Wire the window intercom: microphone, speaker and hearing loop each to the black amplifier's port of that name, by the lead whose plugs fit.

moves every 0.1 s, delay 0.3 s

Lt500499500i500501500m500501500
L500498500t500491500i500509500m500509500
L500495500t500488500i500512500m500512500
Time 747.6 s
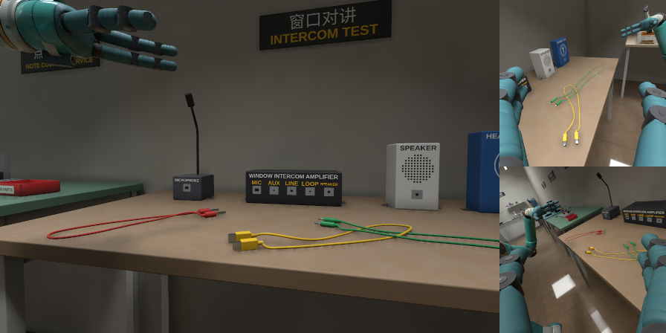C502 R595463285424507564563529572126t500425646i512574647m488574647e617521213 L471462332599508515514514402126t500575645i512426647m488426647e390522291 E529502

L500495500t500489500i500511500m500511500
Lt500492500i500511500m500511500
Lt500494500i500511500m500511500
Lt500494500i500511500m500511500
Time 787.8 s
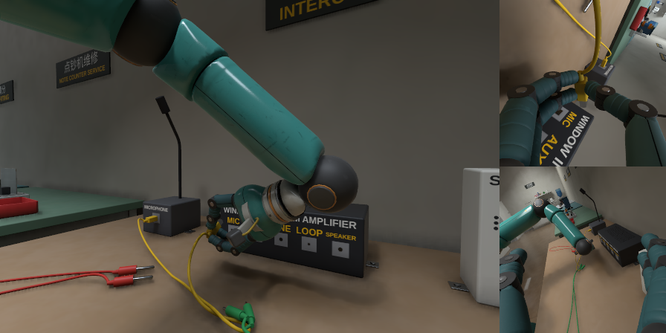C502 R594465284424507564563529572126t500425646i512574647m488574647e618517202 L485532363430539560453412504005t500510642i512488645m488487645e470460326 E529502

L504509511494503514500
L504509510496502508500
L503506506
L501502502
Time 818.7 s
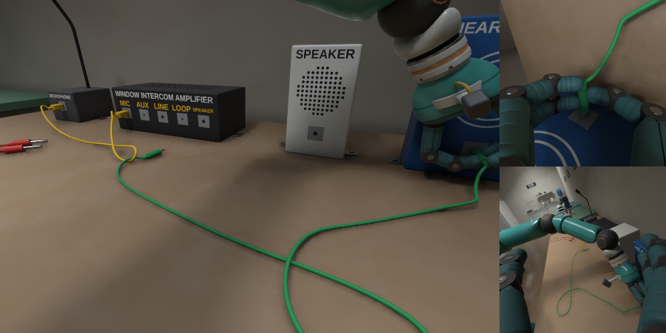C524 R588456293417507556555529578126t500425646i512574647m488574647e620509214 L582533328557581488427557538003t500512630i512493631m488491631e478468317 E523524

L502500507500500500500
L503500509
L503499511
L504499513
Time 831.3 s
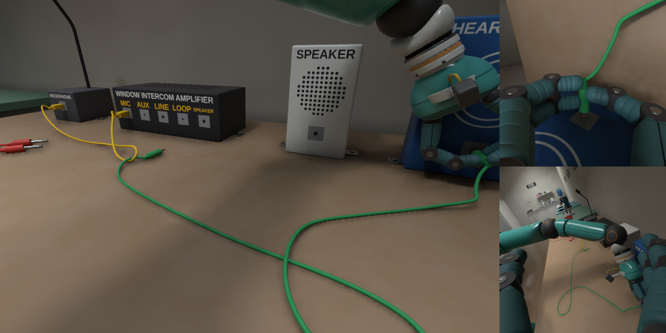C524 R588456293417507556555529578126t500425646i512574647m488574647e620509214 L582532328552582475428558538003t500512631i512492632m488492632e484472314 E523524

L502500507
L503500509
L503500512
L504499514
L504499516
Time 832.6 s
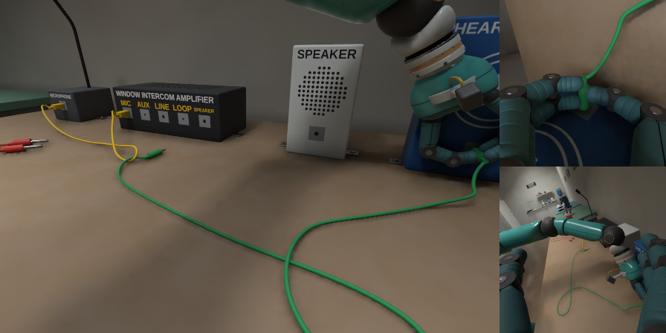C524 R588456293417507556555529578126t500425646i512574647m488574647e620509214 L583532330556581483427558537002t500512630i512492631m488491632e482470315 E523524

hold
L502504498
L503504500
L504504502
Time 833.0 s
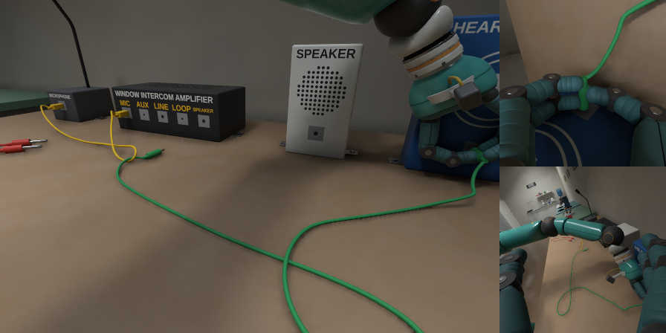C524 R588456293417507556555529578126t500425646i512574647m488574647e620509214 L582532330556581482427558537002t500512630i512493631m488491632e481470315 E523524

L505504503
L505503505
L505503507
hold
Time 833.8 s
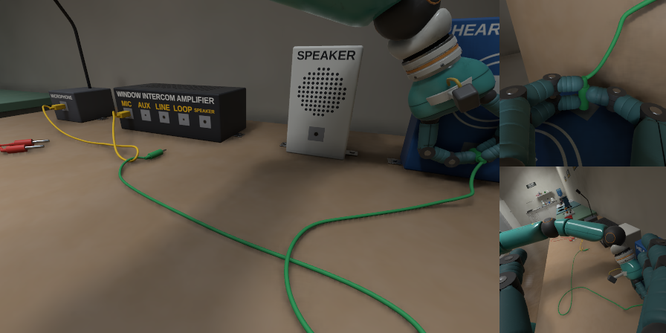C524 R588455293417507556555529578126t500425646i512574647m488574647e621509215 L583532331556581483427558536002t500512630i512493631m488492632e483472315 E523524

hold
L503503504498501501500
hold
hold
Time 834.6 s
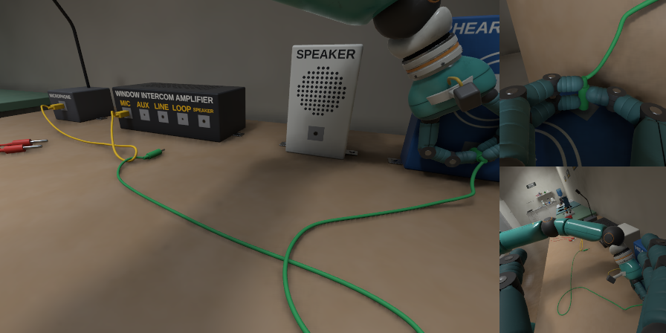C524 R588456293417507556555529578126t500425646i512574647m488574647e620509214 L583532330556581483427558536002t500511630i512492631m488491632e481471315 E523524

L507502515
L507502517
L507502518
L503503503
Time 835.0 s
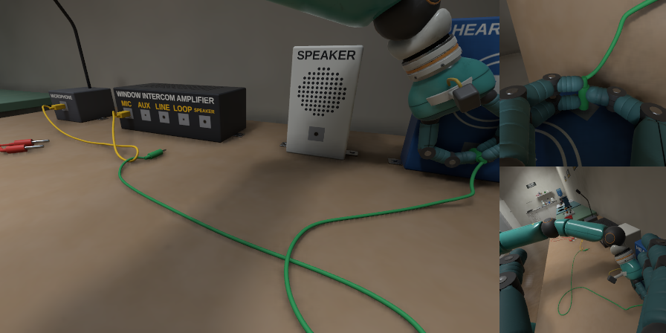C524 R588455293417507556555529578126t500425646i512574647m488574647e621509215 L583532331556581483427559536002t500512630i512493630m488492632e483472315 E523524

hold
hold
hold
hold
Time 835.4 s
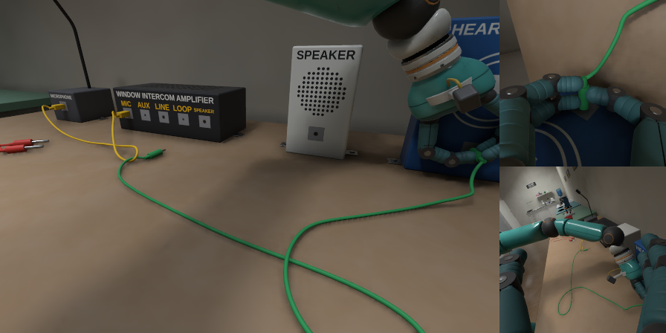C524 R588456293417507556555529578126t500425646i512574647m488574647e620509214 L582532331557581483427559536002t500511630i512492630m488491632e481471315 E523524

L502503501
L500503497
L499503494
L498503491
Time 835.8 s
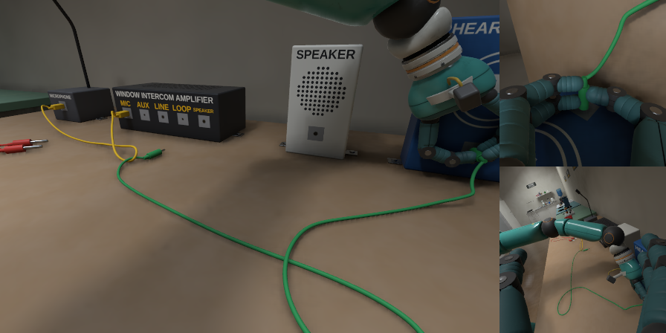C524 R588456293417507556555529578126t500425646i512574647m488574647e620509214 L583532331556581483427559536002t500512630i512493630m488492632e481472315 E523524

L497503488
L496503486
L496503485
hold
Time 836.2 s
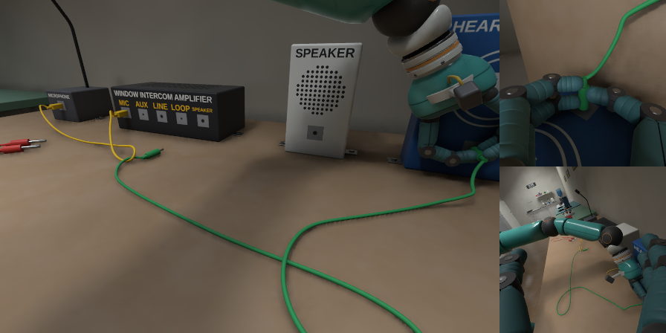C524 R588456293417507556555529578126t500425646i512574647m488574647e620508213 L582532330557581483427559535002t500511630i512493631m488491632e479471315 E523524

hold
L500500501t500478483i500518487m500520487
Lt500481486i500516490m500517489
L500500501499501500500
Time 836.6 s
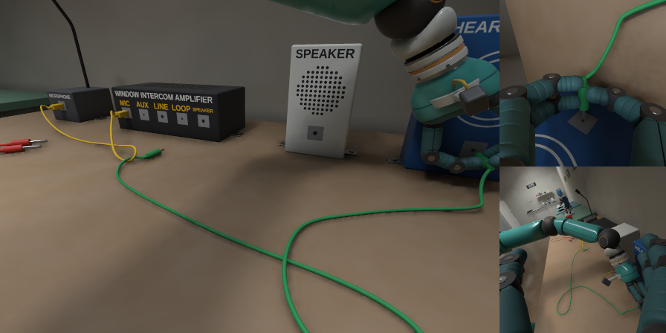C524 R588456293417507556555529578126t500425646i512574647m488574647e620509214 L581533326556581482427558536002t500511630i512492631m488491632e478471317 E523524

L500499503497504502500
L500499504494506504500
L501499505496505503500
L501500505
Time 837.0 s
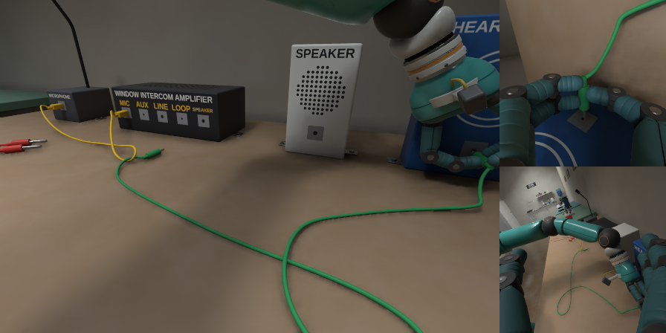C524 R588456293417507556555529578126t500425646i512574647m488574647e620509214 L581533327555581481427558536003t500512631i512492632m488491632e478471316 E523524

L502500507499501501500t500479484i500517488m500519488
L502500508t500477482i500519486m500521486
Lt500475479i500521484m500522484
hold
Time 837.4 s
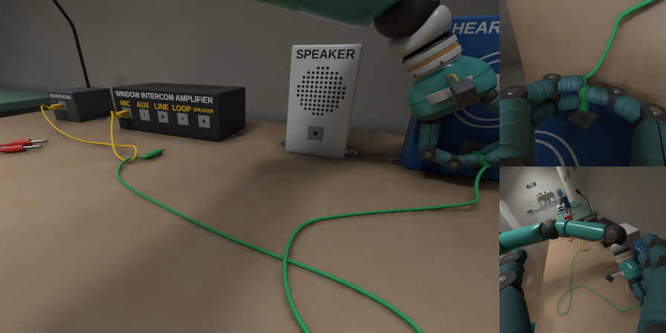C524 R588456293417507556555529578126t500425646i512574647m488574647e620509214 L581533328552581475428558538003t500512630i512493632m488491632e483473314 E523524

hold
hold
hold
hold
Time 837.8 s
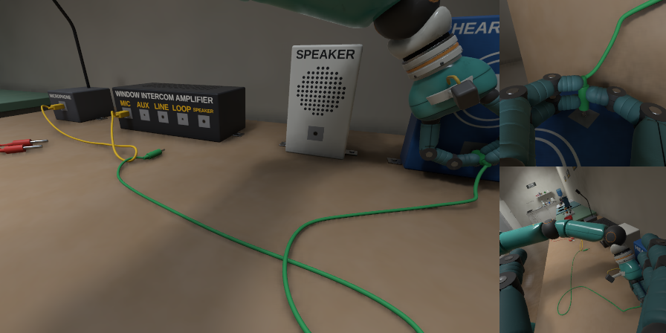C524 R588456293417507556555529578126t500425646i512574647m488574647e620509214 L582532328554581477428558537002t500511630i512492632m488491632e482473314 E523524

hold
L501500508
L503500510
L503500512
L503500515
L504503500498502500500
L501504505500501500500
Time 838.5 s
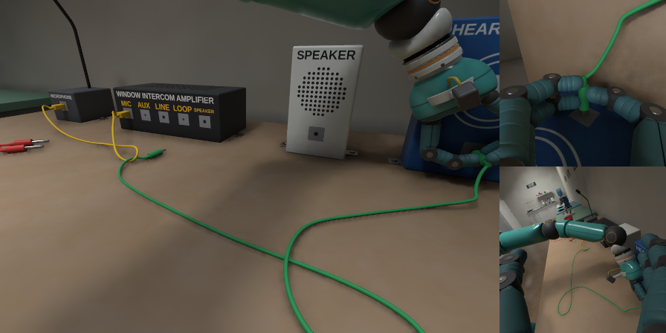C524 R588455293417507556555529578126t500425646i512574647m488574647e621509215 L583533330555581479427559536002t500511630i512492632m488492631e483473315 E523524

L501504505497503502500
L501503506
hold
L501503507
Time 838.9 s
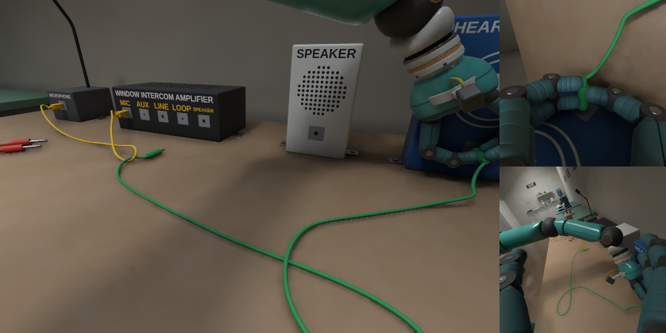C524 R588456293417507556555529578126t500425646i512574647m488574647e620509213 L582532330556581483427558536002t500511630i512492631m488491632e480471315 E523524

L501502509
L501500511
L502500513
L503500515
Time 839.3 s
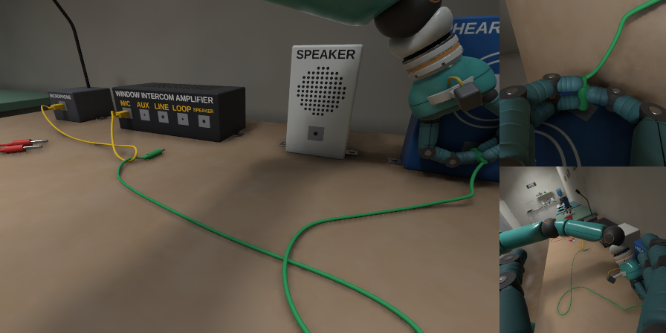C524 R588456293417507556555529578126t500425646i512574647m488574647e620509214 L582532330555581482427558536002t500511630i512492631m488491632e482472315 E523524

L503500517
L503499519
L504499519
hold
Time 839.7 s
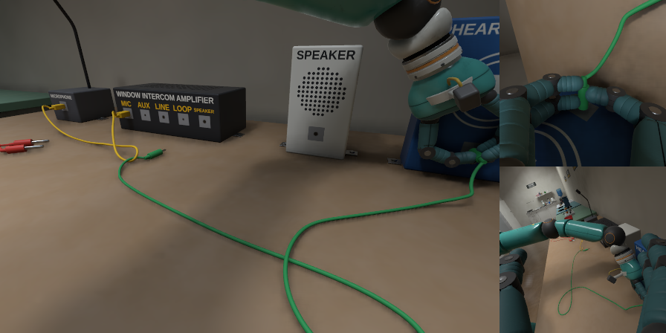C524 R588455293417507556555529578126t500425646i512574647m488574647e620509215 L583532331556581482427558536002t500511630i512492631m488491632e482473315 E523524

hold
L504499520
L504499521
L502503503500500500500
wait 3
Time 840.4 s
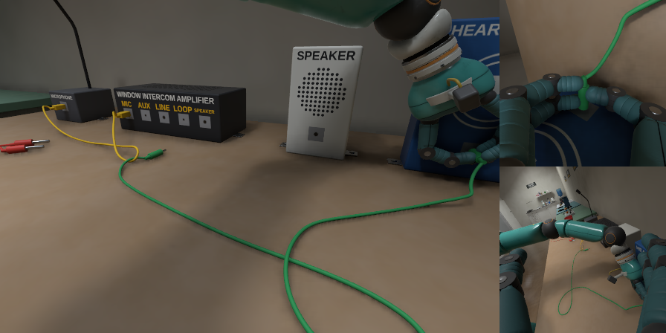C524 R588455293417507556555529578126t500425646i512574647m488574647e621509215 L583532331556581483427558536002t500511630i512492631m488491632e483473315 E523524

hold
L501503501
L500503497
L499503494
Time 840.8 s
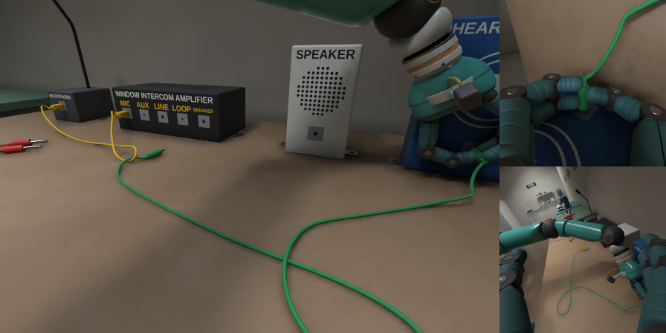C524 R588456293417507556555529578126t500425646i512574647m488574647e620509214 L582532330556581483427558536002t500511630i512492631m488491632e481473315 E523524

L498503491
L497503488
L496503486
L496503487499501501500
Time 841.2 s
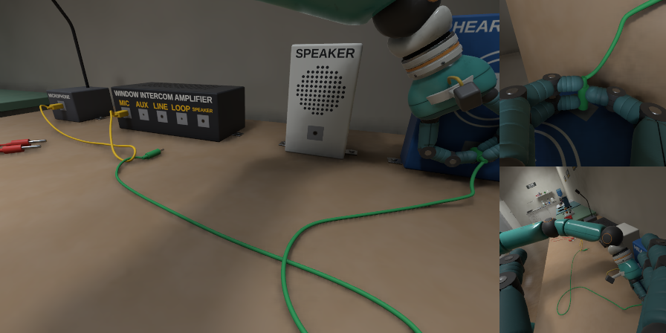C524 R588456293417507556555529578126t500425646i512574647m488574647e620509214 L582532330556581483427558536002t500511630i512492631m488491632e480472315 E523524

hold
Lt500477481i500520486m500522486
Lt500480484i500517488m500519488
Lt500481486i500516489m500517489
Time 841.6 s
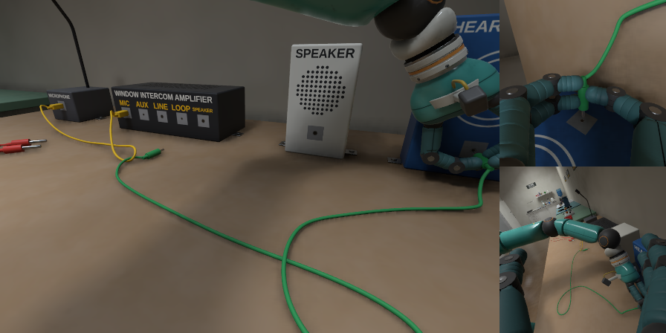C524 R588456293417507556555529578126t500425646i512574647m488574647e620509214 L581533326556581482427558536002t500511630i512492632m488491632e478472317 E523524

hold
L501499500498502501500
L502497502495506504500
L502498503494506504500
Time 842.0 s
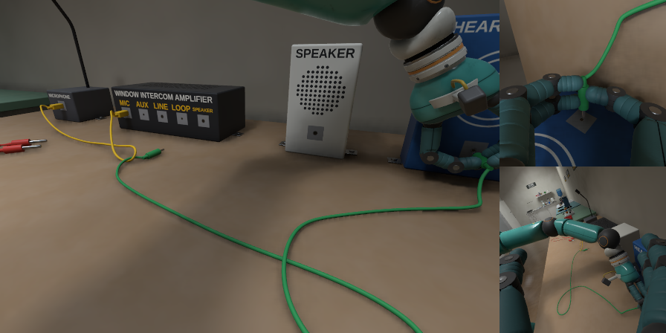C524 R588456293417507556555529578126t500425646i512574647m488574647e620508214 L581533326556581482427558536003t500511630i512492632m488491632e478472316 E523524

L503498503496504502500
L502500505
L503500507t500479484i500517488m500519488
L502501507t500477481i500519486m500521486
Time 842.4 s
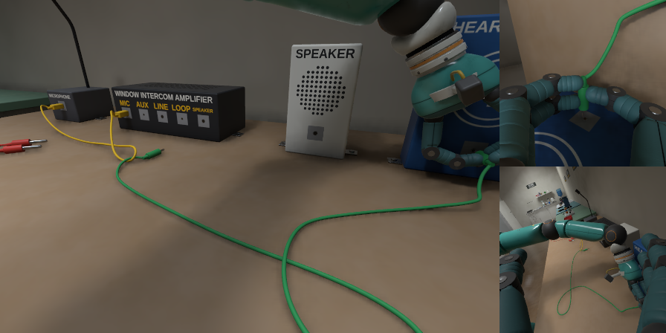C524 R588456293417507556555529578126t500425646i512574647m488574647e620509214 L581532327551582474427557537003t500511631i512492632m488491632e483473314 E523524

Lt500475479i500521484m500522484
L501501507
hold
hold
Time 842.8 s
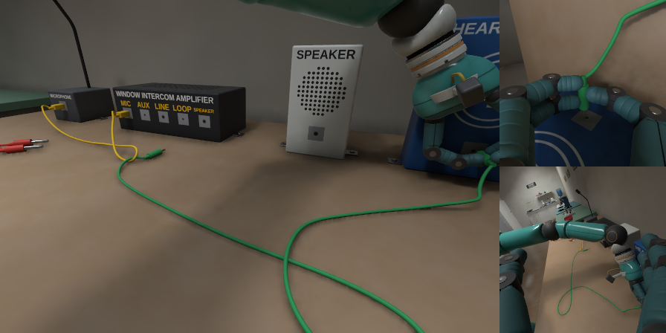C524 R588456293417507556555529578126t500425646i512574647m488574647e620509214 L582532327553581475428558537002t500511631i512492632m488491632e484474314 E523524

L499501503502498501500
L497502498505495500500e485488509
L497501497503496500500
Lt500477481i500520486m500521486
Lt500479484i500517488m500519488
L500501500t500481486i500516489m500517489
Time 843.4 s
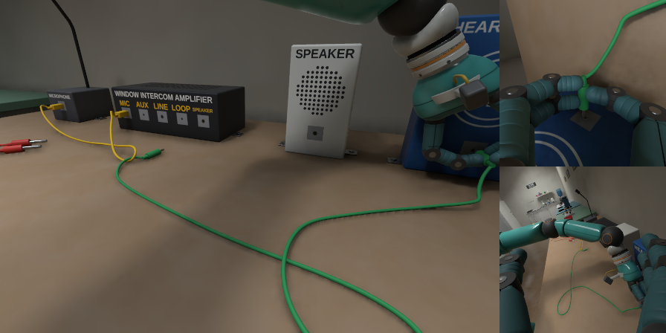C524 R588456293417507556555529578126t500425646i512574647m488574647e620509214 L582532327554582481426557536002t500511631i512492632m488491632e480471316 E523524

hold
hold
hold
hold
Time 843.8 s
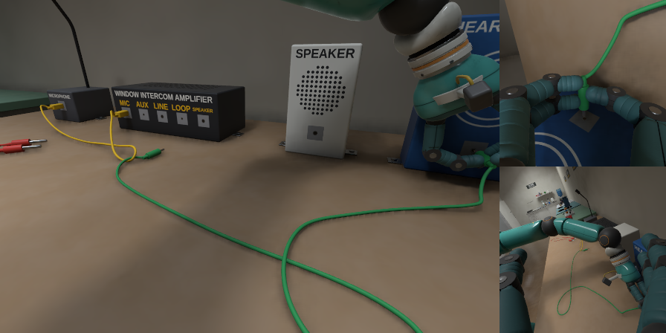C524 R588456293417507556555529578126t500425646i512574647m488574647e620508214 L581532327554582482426557536003t500511631i512492632m488491632e479470316 E523524

L499500499
hold
L499500500
hold
hold
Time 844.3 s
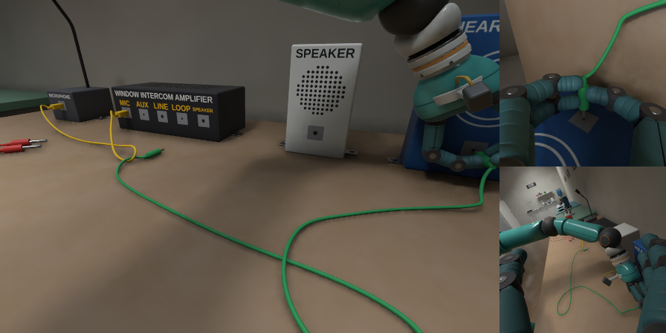C524 R588456293417507556555529578126t500425646i512574647m488574647e620508214 L581533326554582482426557535003t500511631i512492632m488491632e479471316 E523524

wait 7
L501501501501500499500
L502501503502500499500
L502501504
L502500504
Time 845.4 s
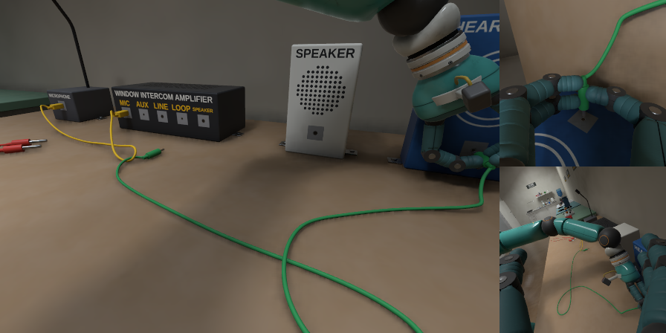C524 R588456293417507556555529578126t500425646i512574647m488574647e620508214 L581533326554582482426557536003t500511631i512492632m488491632e479470316 E523524

L502500504
L502500505t500479484i500518488m500519488
Lt500477481i500519486m500521486
L501501503t500475479i500521484m500522484
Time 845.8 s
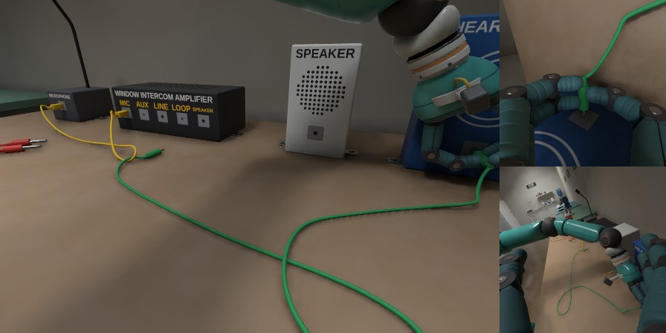C524 R588456293417507556555529578126t500425646i512574647m488574647e620509214 L582533328555582483426557537003t500511631i512492632m488491632e480471316 E523524

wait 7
Lt500478483i500519487m500520487
Lt500481486i500516489m500518489
L501500502501499499500t500484489i500513491m500515492
L500500502502498499500t500487492i500510493m500512494
L500499503502498499500t500489493i500509494m500511494
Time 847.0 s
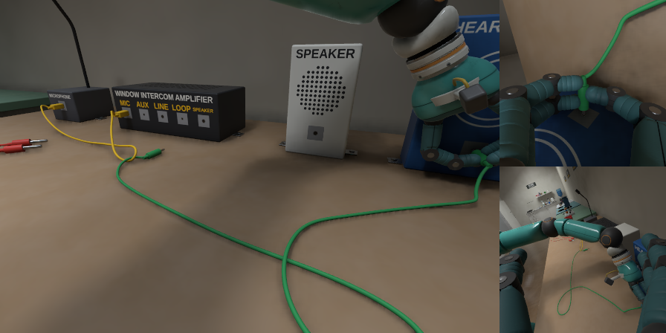C524 R588456293417507556555529578126t500425646i512574647m488574647e620509214 L582533328555582483426557537002t500511630i512492632m488491632e480471316 E523524

L500499503502498499500t500490494i500508495m500510495
L500499503502498499500m500509495
L499499503502498499500t500491494i500507495
hold
